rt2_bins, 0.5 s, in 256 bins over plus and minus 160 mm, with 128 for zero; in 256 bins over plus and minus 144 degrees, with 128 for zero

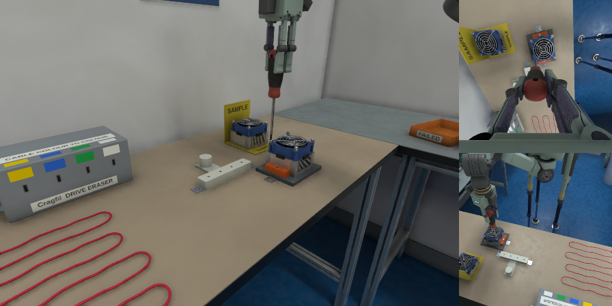R 744 -96 1073, 0 0 -100, -99 13 0, 33. Base. Camera 314 400 1128, 71 -59 -40, -64 -77 1

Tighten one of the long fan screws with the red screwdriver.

0 128 128 130 128 128 178 205 128 128 128
